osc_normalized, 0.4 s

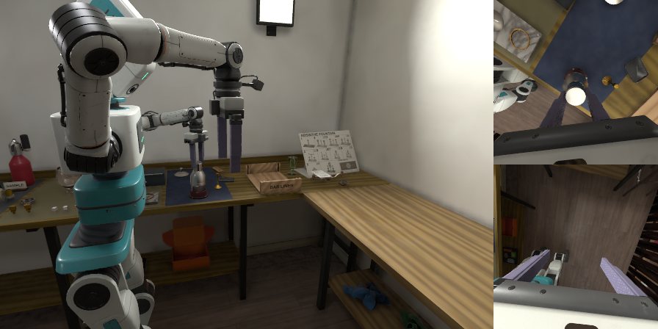R 380 -284 374, 0 0 -100, 0 -100 0, 128. L 372 346 176, 0 0 -100, 75 67 0, 46. Base. Camera 222 -927 569, 30 91 -30, 95 -31 1

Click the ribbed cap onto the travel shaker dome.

[0.000, 0.000, 0.000, 0.000, 0.000, 0.000, -1.00, 0.002, -0.002, -0.095, 0.000, 0.000, 0.000, 0.43, 0.000, 0.000, 0.000]
